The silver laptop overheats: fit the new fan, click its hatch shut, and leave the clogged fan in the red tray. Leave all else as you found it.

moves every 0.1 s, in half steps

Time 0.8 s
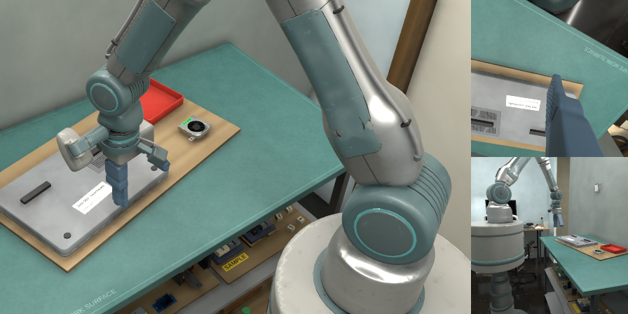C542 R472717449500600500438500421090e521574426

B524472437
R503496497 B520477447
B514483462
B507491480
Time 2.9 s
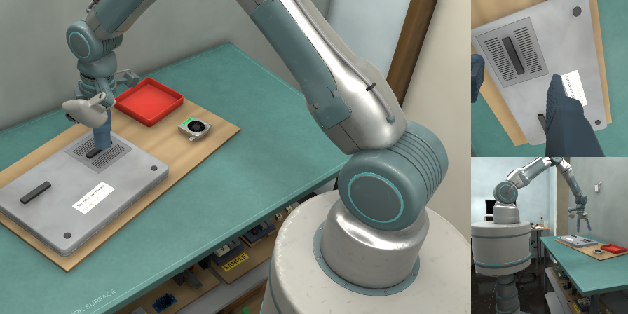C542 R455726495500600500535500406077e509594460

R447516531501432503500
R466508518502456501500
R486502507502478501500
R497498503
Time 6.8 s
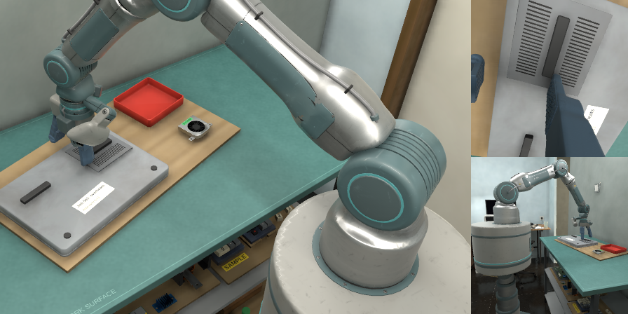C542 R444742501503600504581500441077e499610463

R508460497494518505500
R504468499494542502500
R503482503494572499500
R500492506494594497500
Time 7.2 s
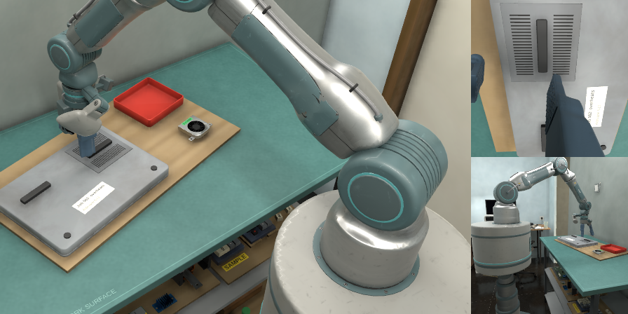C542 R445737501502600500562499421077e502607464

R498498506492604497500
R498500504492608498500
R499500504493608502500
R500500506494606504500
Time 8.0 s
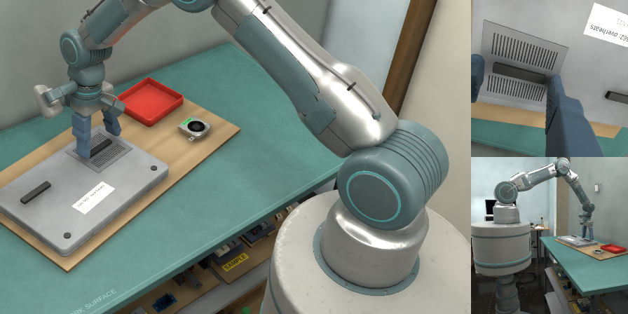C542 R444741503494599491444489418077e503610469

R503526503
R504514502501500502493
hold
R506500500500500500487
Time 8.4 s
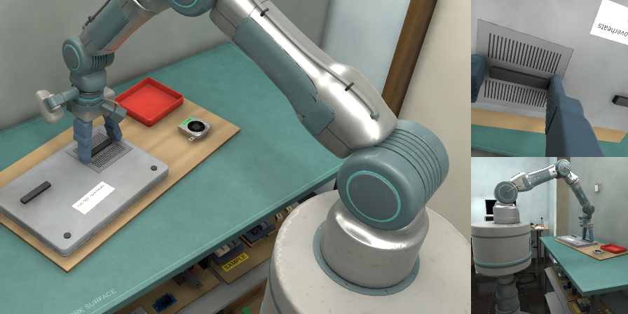C542 R444744504494599492443489418073e503612470

hold
R503500500
hold
R502500499500500500495
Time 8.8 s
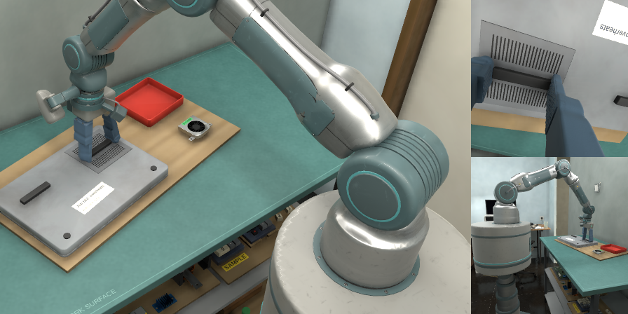C542 R444744504494599492443490418068e503612470

hold
R502498499
R503486497
R509474492
R526472472
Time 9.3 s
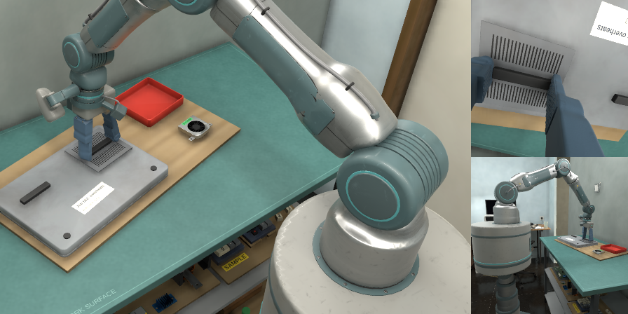C542 R445742504494599491443490418068e504610469

R546482447
R562492428
R569496421
R560500432
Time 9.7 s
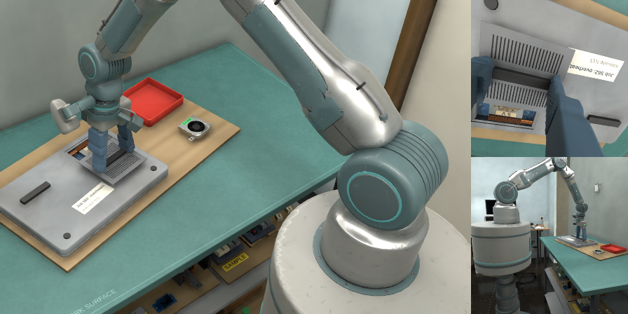C542 R454740493493599492443490418068e507599464

R545504448
R525514471
R512520487499500498510
R506514495500500500505
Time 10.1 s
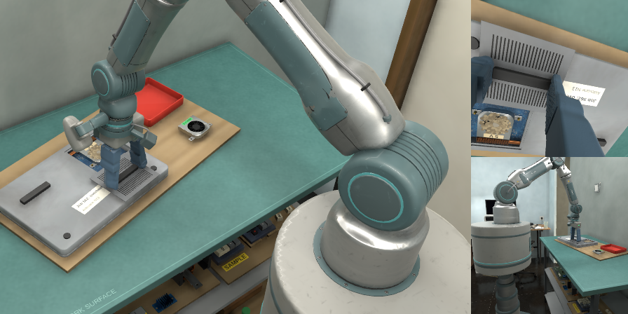C542 R462743484494599492443490418070e507598462

R503502497
hold
hold
hold
hold
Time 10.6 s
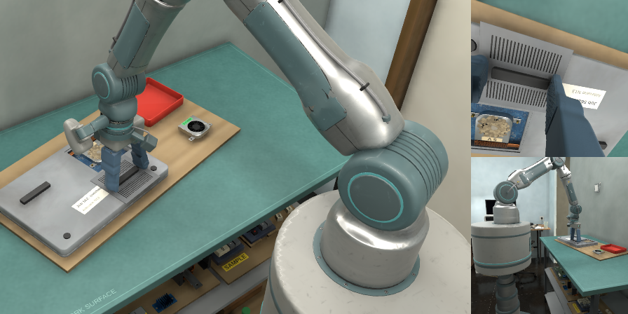C542 R462743483494599492443490418073e507598461

hold
R502484499
R498470501
R483464520
R466468543
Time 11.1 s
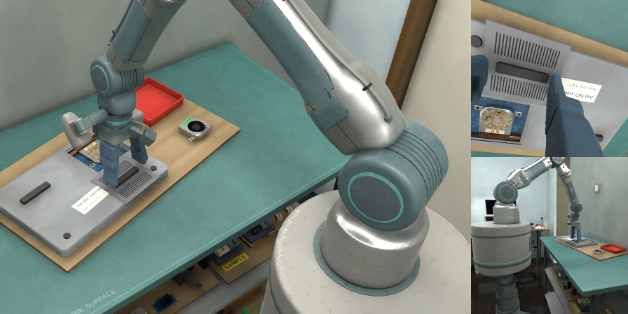C542 R460739485494599492443490418073e509595461

R450478564
R442488577502498499486
R442496576
R444496571502500499500
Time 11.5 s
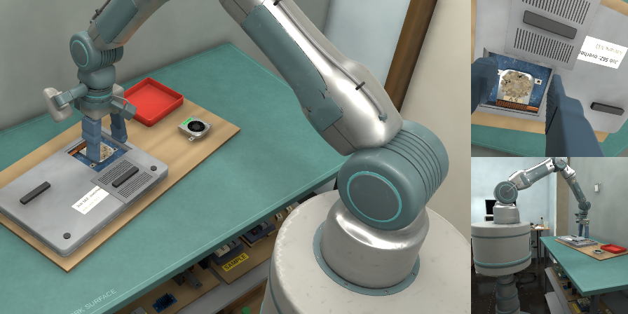C542 R449736499495600492444491418059e506603466

R460496552
R476496533
R492496515
R497496505
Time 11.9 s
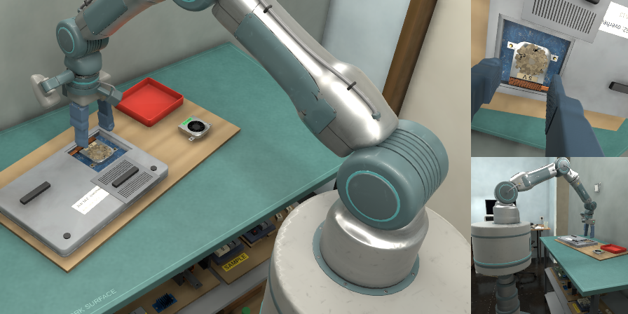C542 R442736507495600492444491418059e504610469

hold
hold
R503508497
R503520497
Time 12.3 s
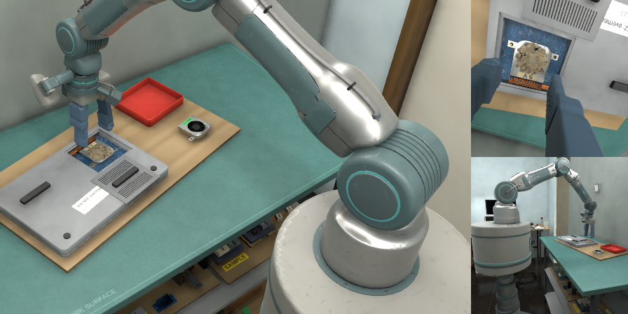C542 R442736507495600493444491418059e504610469

R502534496501500502500
R500542497
R502538499
R503530500
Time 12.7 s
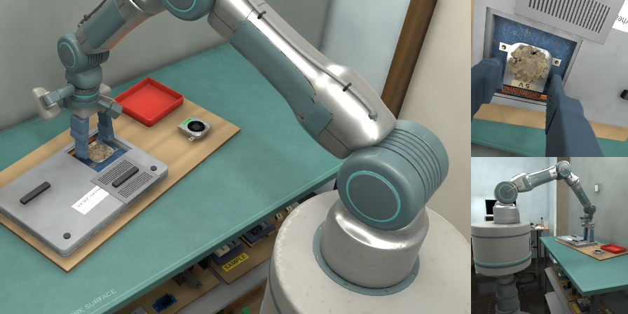C542 R442745507495600493444491418059e502615470

R503516500
R503508500500500500496
R504500502
R506500501500500500492
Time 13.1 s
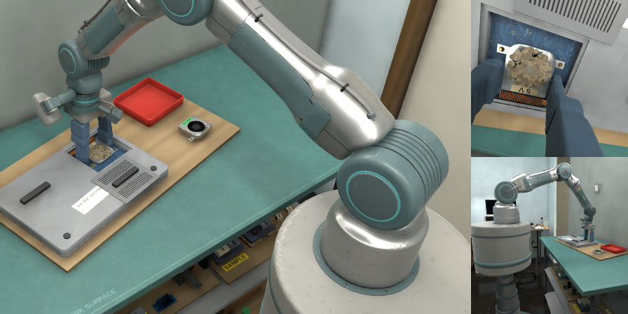C542 R442747507495600493444491418056e501617471

R504498499
hold
hold
R503496497
R503484497
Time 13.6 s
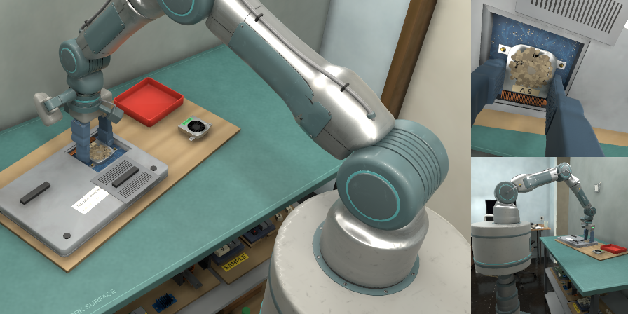C542 R442747508495600493444491418055e501617471

R504468499
R508448506
R514438520
R527450545
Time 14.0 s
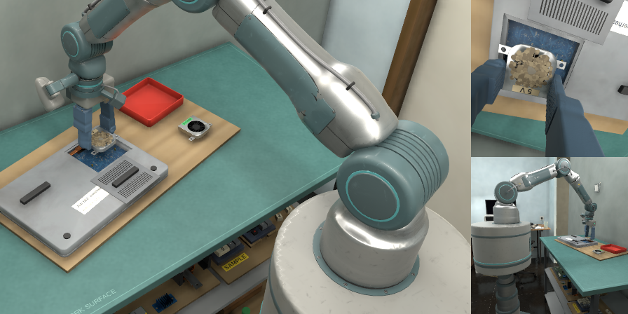C542 R444739509495600493444491418055e504611470

R543470571
R556488594
R564494605
R567496608
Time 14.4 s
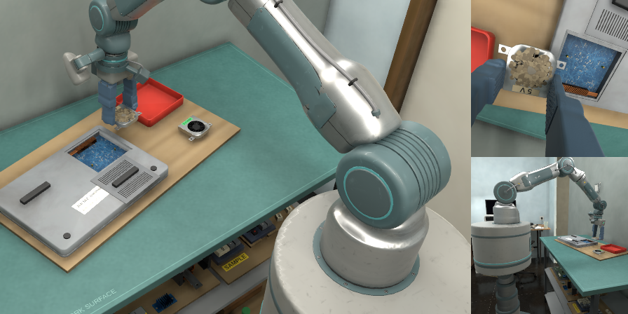C542 R454735527495600492444491418055e511612479

R566496607
R562498599
R557500590
R543498566
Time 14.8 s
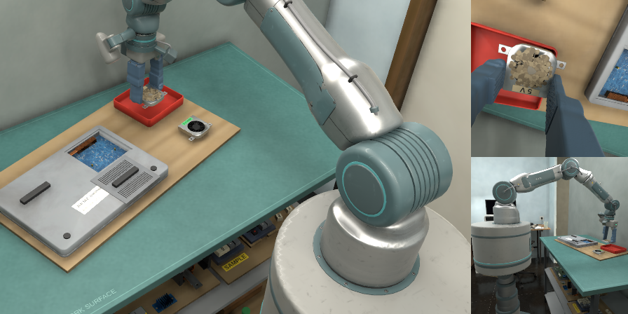C542 R467735550495600492444491418055e519619490

R528496542
R511496517
hold
hold
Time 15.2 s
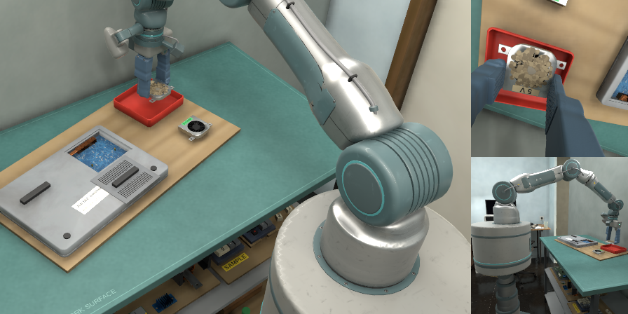C542 R470735554495600493444491418055e521621492

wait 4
R500498497
hold
hold
R500496497
R496500501500502500500
R489506506
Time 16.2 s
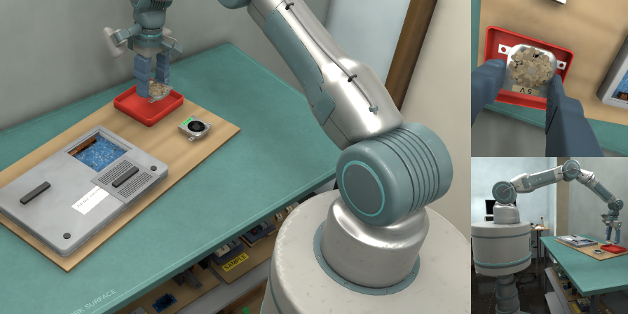C542 R469736554495600493443491418055e521621492

R482520513
R473536518
R475546516
R485548507
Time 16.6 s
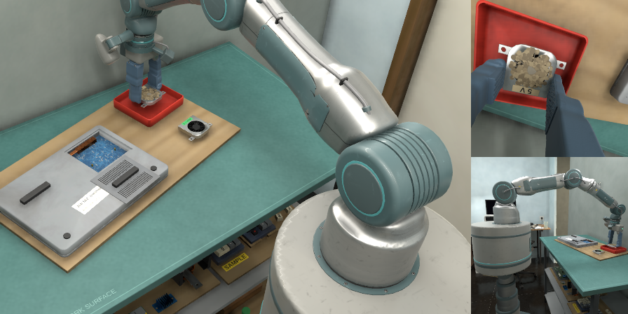C542 R464744558495600492443491418055e518633495

R497540500
R502528496
R502514496501500502510
R500502497500500500506
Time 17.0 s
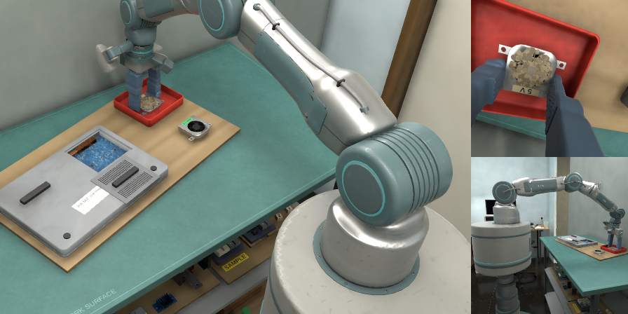C542 R464749558495600493443491418055e517638495

R500496497
hold
hold
hold
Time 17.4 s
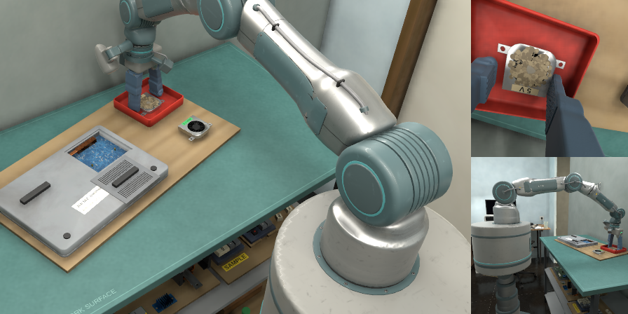C542 R464749557495600493443491418065e517638495

hold
hold
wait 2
R502478496
R503458495
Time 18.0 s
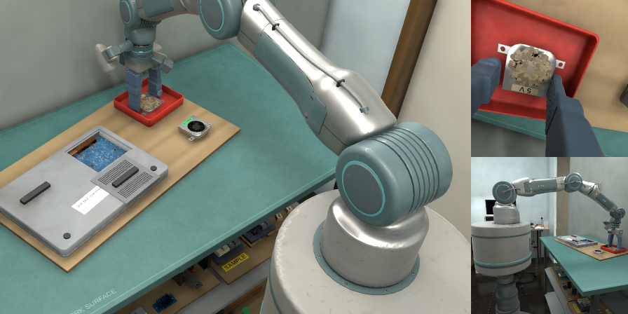C542 R464749557495600493443491418061e517637495

R515434487
R535430476
R566446454
R595474435500500500503
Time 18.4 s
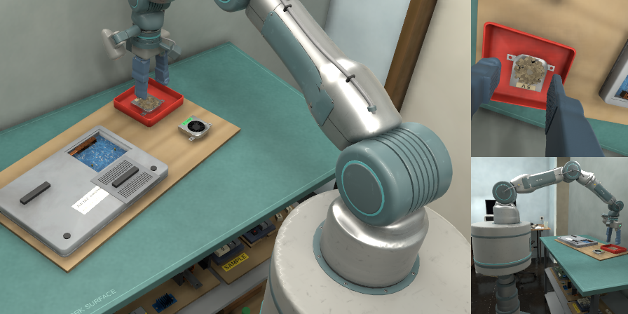C542 R468737554495600493443491418061e521620492

R610494425
R607498428
R581500444
R553500463
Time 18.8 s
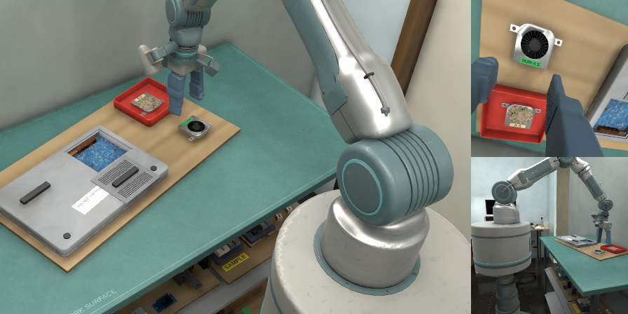C542 R489736540494600494443491418064e530602488

R524500482
hold
hold
R500498497
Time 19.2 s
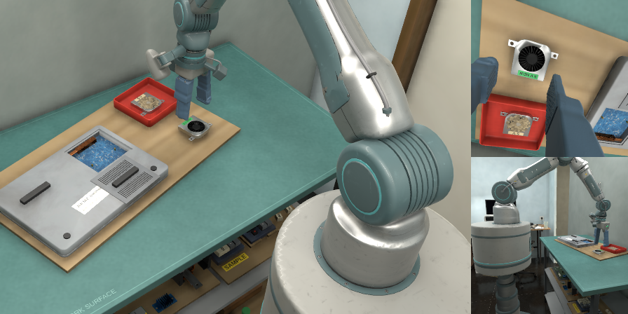C542 R494736537495600493443491418064e532601488

R500500497
R500510497
R500522497
R502536496
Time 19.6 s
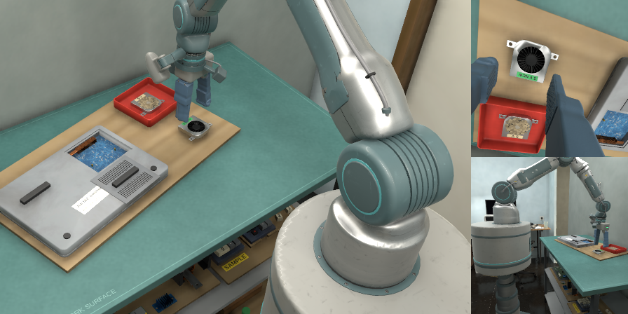C542 R494738537495600493443491418064e531602488

R503546495
R502544496
R502534499500500500493
R500516500
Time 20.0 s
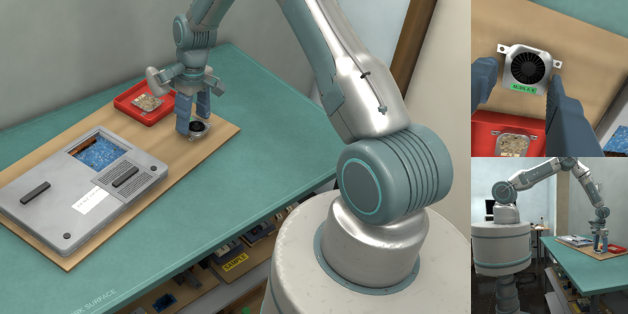C542 R494747537495600493443491418064e529608491

R503506500500500500488
R503498500
hold
hold
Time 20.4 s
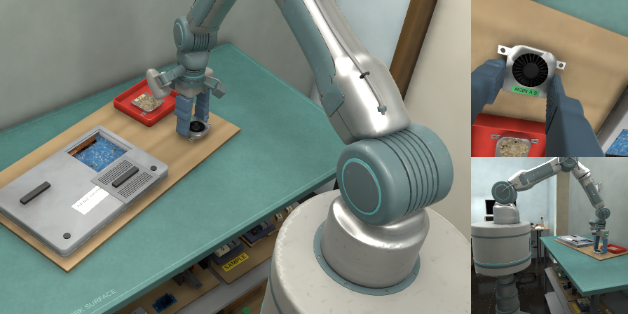C542 R494748537495600492443491418055e529609492

R502494499500500500496
R502480499
R497464497
R482450489
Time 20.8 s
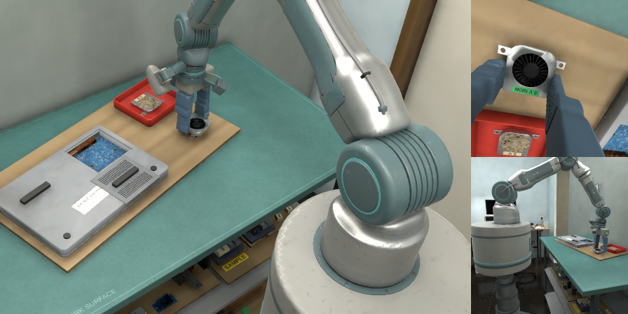C542 R494745537495600493443491418055e530607491

R463446479
R433456462
R408472447
R390486439
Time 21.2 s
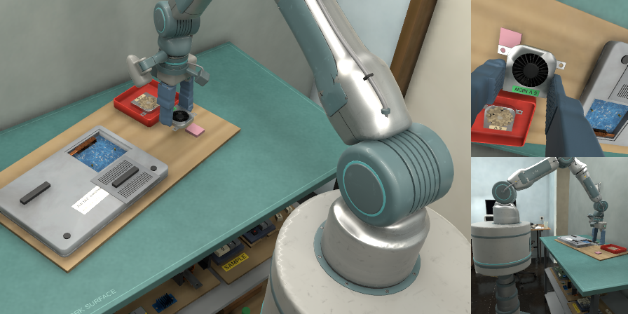C542 R485737532495600492443491418055e525602484

R383492436
R382494434
R382494434
R388494438
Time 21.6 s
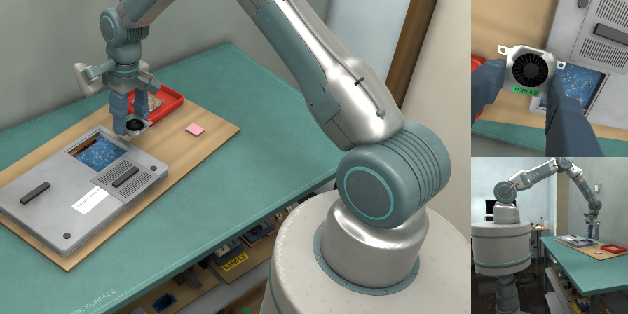C542 R458736518496600493443491418055e512606475

R397498443
R427502459
R459510477501500502500
R487506490
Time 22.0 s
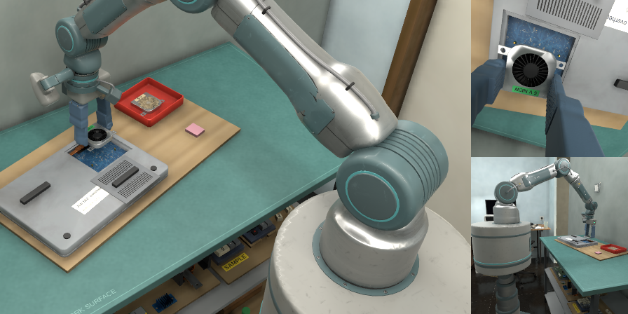C542 R441737509496600493443492418055e504611470

hold
R503496500
hold
hold
